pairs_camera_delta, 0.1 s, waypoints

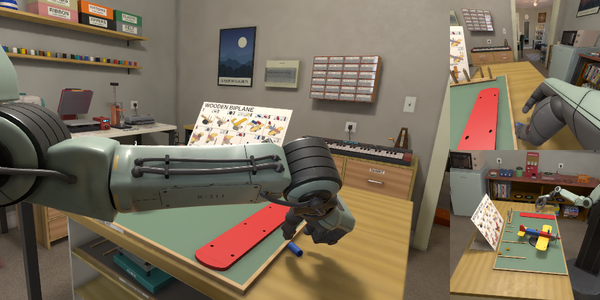R 152 165 578, -26 68 69, 92 -4 38, 16, tips 19 32 148, 20 81 150, 8 52 89, -13 48 80. Base. Camera 332, 5 -97 -22

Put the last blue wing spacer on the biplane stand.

position x=+1 y=+4 z=+0 rotation rx=+0.3 ry=+0.1 rz=+0.0 grip=-1 thumb thumb_x=+0 thumb_y=+0 thumb_z=+0 index index_x=-1 index_y=+0 index_z=+0 middle middle_x=+0 middle_y=+0 middle_z=+0 ring ring_x=+0 ring_y=+0 ring_z=+0 | base forward=-1 left=+0 turn_left=+0.0
